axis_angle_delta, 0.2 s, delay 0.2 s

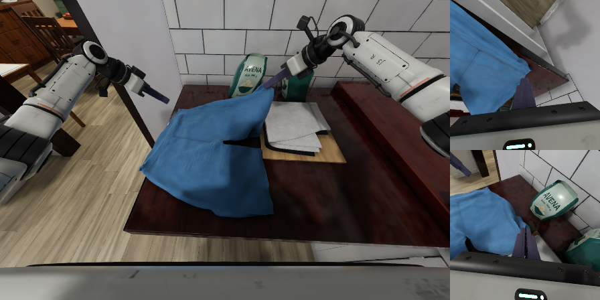R 716 -171 1020, 48 46 -75, 69 -72 0, 3. L 711 255 952, 41 -45 -80, 74 68 0, 0. Base. Head 0 52. Camera 145 0 1321, 62 0 -78, 0 -100 0

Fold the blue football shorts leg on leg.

right position: 0.1 0.0 0.0; rotation: 0.01 0.79 0.61 0.5; gripper: 0.2
left position: 0.1 0.0 -0.1; rotation: -0.22 0.95 0.22 0.1; gripper: 0.2
base: 0.0 0.0 0.0
head: 0.1 0.0
